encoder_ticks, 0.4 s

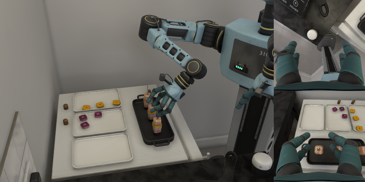R joints 105 46 -109 132 -129 100 28, 474 -209 147, 61 -39 -69, -54 -84 0, 45, tips 19 -31 131, 19 31 131, -19 37 131, -19 -33 131. L joints 118 48 -89 110 -64 104 -25, 399 165 284, 0 0 -100, 0 -100 0, 112, tips 19 66 131, 19 -66 131, -19 -66 131, -19 66 131. Torso joints 683. Base. Camera 1164 384 837, -59 -59 -56, -70 71 -1
3238,2570,811,3544,579,3181,2365,45,19,-31,131,19,31,131,-19,37,131,-19,-33,131,3395,2589,1038,3294,1320,3231,1768,112,19,66,131,19,-66,131,-19,-66,131,-19,66,131,683,0,0,2048

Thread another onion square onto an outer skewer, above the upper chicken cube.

3303,2931,839,3511,712,2830,1708,46,19,-31,131,19,31,131,-19,31,131,-19,-32,131,3395,2589,1037,3293,1319,3231,1767,112,19,66,131,19,-66,131,-19,-66,131,-19,66,131,683,0,0,2048
